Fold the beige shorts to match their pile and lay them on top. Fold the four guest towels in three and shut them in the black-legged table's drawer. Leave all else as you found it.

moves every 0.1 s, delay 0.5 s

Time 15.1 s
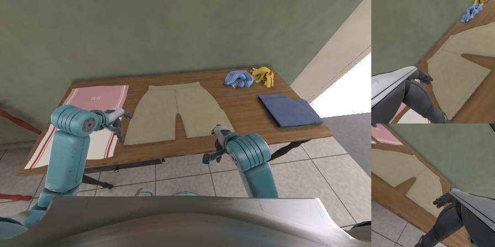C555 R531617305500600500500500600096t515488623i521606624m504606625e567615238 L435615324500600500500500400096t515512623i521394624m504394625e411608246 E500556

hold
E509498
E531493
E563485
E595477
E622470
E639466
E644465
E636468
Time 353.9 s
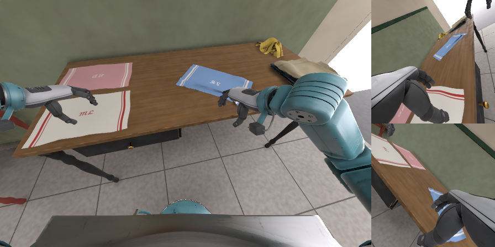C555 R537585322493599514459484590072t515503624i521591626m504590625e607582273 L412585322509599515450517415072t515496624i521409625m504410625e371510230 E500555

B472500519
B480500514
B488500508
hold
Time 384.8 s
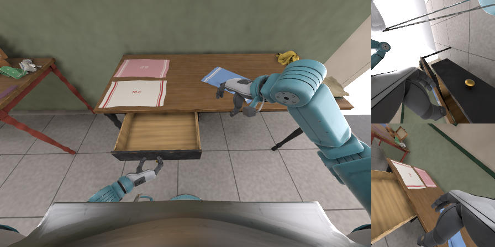C555 R537586333493599514459484590072t515503624i521591626m504590625e606582279 L460648301500544590400499501052t515487625i521420625m504419625e394593210 E500555

R498513508499506499500i500498500m500495500 L506486524492487492500
R498513508498506500500t500501500i500499500m501500500 L506486524492487492500
R498513508498505500500t501509500i500493499m500498500 L507487524492487492500e522517512
R498513509499505499500t500502500i500500499m500499500 L507486525492487492500
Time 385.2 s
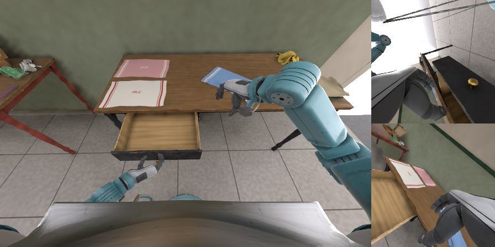C555 R537588335494599513462485592061t515508624i521582626m504585625e604583280 L462645306494549587401504491052t515487625i521420625m504419625e397597211 E500555

R497513509499505499500t500508500i500496500m500496500 L507486525493487492500
R497513508499506499500t500498500i500503500m500499500 L507486524493487492500
R498513508499506499500t500498500 L507487524492487492500
R498513508499505500500i500503500m500501500 L506487525492487492500
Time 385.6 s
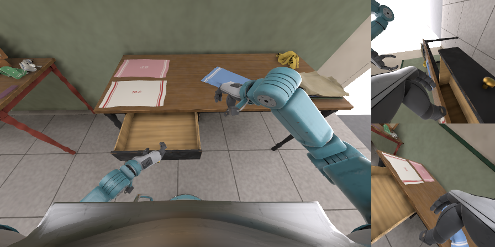C555 R536594338495599511470488595053t515512624i521579625m504582625e601586280 L464640316485561578405514471052t515487625i521420625m504419625e406604215 E500555

R498511508498504500500 L505488521492487492500
R497509507499504500500 L504489515492487492500e527507516
R497507506499503500500 L502489512492487492500e520504517
R497507505499503500500 L502490511493487492500e515503519
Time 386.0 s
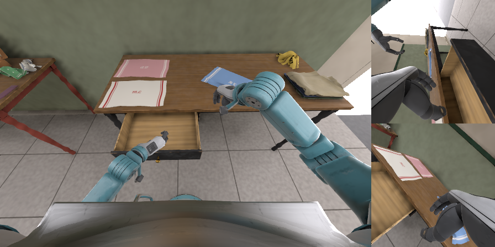C555 R535600342498599510478490597049t515515624i521579625m504580625e597588281 L466635326479571567415520452052t515487625i521420625m504419625e418611222 E500555

R497507505499502499500 L502490511493487492500e512502521
R498507505499502499500 L502490512492487492500e510501523
R498507506499503500500 L502490512492487492500e509500525
R497507505499503500500 L501491512492487492500e508499526
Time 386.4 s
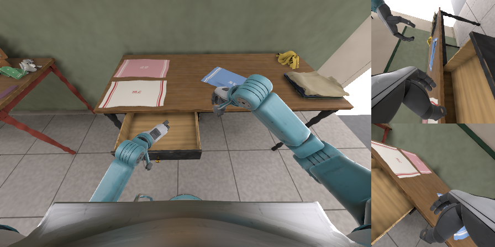C555 R534604345498600508483492598052t515514624i521580625m504580625e595589282 L468631333476581554428523434052t515487625i521420625m504419625e429614230 E500555

R497507505499503500500 L502491511492488492500e507498526
R497507506499503500500 L502490511492488492500e507496526
R497507506499502500500 L501491511492487493500e506495527
R497507505498502500500 L501491512492487493500e505494527
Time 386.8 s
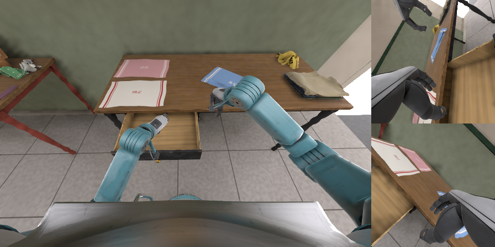C555 R533607347499600506487494599052t515514624i521580625m504580625e592590283 L468627337477589540445522419052t515487625i521420625m504419625e434614240 E500555

R498507505498503500500 L501491512493487492500e504493527
R498507505499503500500 L501490512493487492500e503492526
R497507505499502500500 L501491511492487492500e502491526
R497507506499502500500 L501491511492487492500e502489526
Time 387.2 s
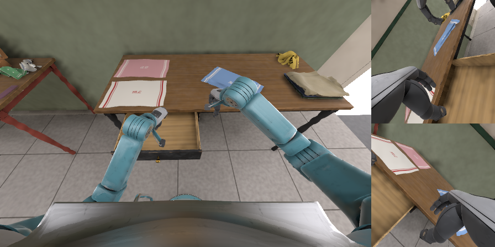C555 R531610349499600504491496599052t515514624i521580625m504580625e589591284 L469623341482595525463518409052t515487625i521420625m504419625e437613251 E500555

R497507506499503500500 L501491512492487492500e501489525
R497507505499503500500 L501491511492488492500e501488524
R498505504 L500493508494491494500e501491517
R499502502 Le500496508
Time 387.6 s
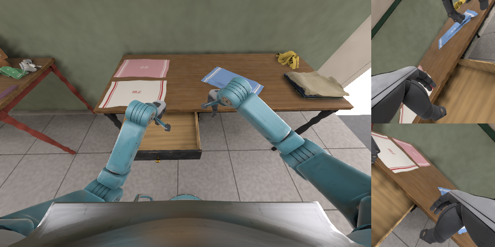C555 R530613351500600502494498600052t515514624i521580625m504580625e587591285 L470620346490599512483510402052t515487625i521420625m504419625e438610262 E500555

hold
hold
hold
B500499500
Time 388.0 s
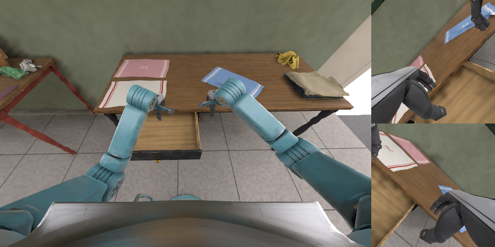C555 R529616353500600500498500600052t515514624i521580625m504580625e584591285 L471616350499600500501500400052t515487625i521420625m504419625e438605272 E500555

B501495501
B503486503
B504476506
B506467508
B508459509
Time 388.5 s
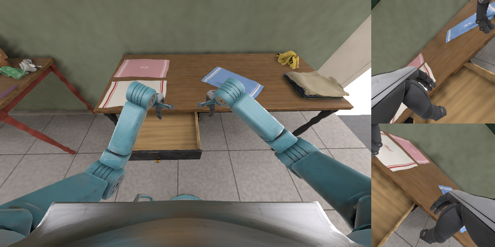C555 R529616353500600500498500600052t515514624i521580625m504580625e584591286 L471616350500600500501500400052t515487625i521420625m504419625e438605272 E500555

B509452511
B510446513
B511441514
B512437514
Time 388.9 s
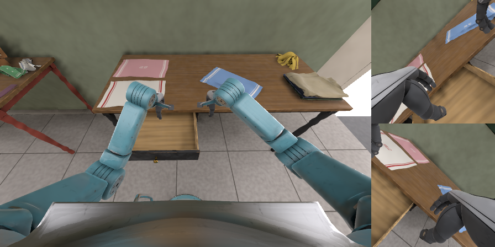C555 R529616353500600500498500600052t515514624i521580625m504580625e586591286 L471616350500600500501500400052t515487625i521420625m504419625e440605272 E500555

B512434515
B512433516
B513433516
R500500500 L500500500 B513435515
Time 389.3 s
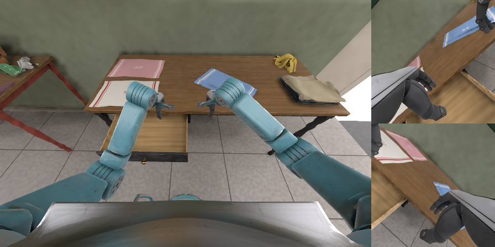C555 R529616353500600500498500600052t515514624i521580625m504580625e587591287 L471616350500600500501500400052t515487625i521420625m504419625e442605272 E500555

B512438514
B510442513
B509448512
B509454511
